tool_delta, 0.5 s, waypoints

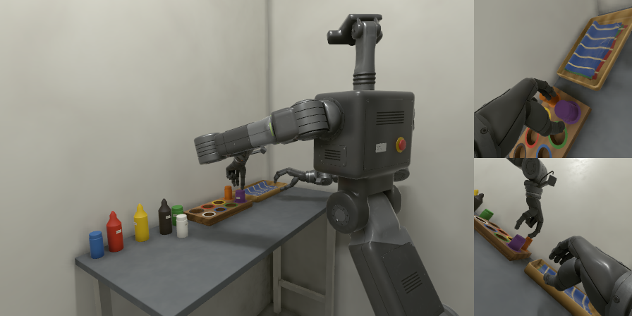R 199 356 1388, -75 64 18, -62 -77 14, 31, tips 15 24 124, 21 70 125, 4 70 125, -12 71 122, -28 73 109. L 1 338 1325, 0 100 -1, 39 -1 -92, 57, tips 15 -11 124, 24 -83 125, 6 -83 125, -10 -41 66, -21 -39 59. Base. Camera 448, 0 16 99, 100 3 0

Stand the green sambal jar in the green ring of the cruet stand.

R500500500500500500499t500500500i500500500m500501500r500500500l500500500 L363551455501501433501t501499500i500500500m500500500r500500500l500500500 B500500500
